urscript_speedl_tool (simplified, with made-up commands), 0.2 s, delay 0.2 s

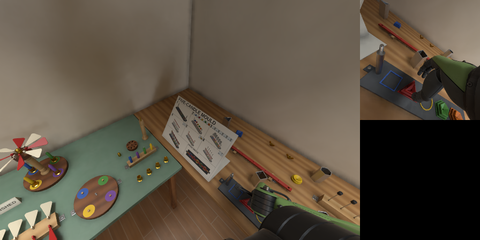R 325 693 231, -2 100 0, 76 2 65, 53, tips 15 13 124, 24 81 125, 6 81 125, -10 41 66. Base. Camera 1552, 0 69 72, 100 0 0

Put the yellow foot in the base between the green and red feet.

speedl(in_tool([0.000, 0.000, 0.000, 0.00, 0.00, 0.00]), a=5)
rq_move(114)
set_thumb([0.000, 0.000, 0.000])
set_index([0.000, 0.000, 0.000])
set_middle([0.000, 0.000, 0.000])
set_ring([0.000, 0.000, 0.000])
set_base([0.000, 0.000, -0.07])
